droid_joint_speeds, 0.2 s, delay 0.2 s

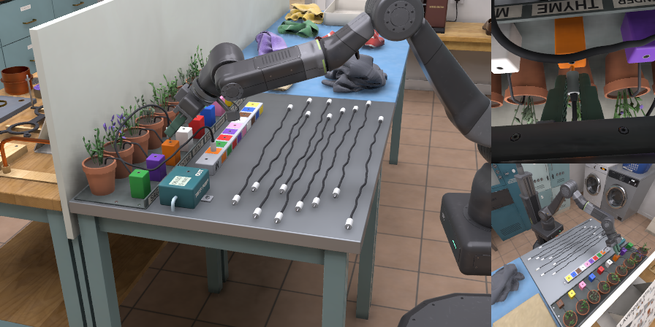R joints -7 49 55 -20 38 31, 844 -11 94, 64 -14 -76, 21 98 0, 12. Torso joints 281. Base. Camera 535 1300 640, 9 -90 -43, -100 -9 -3

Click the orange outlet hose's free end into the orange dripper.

[0.01, 0.09, -0.03, 0.07, 0.03, -0.05, 1.00, 0.000, 0.000, 0.000, 0.00]
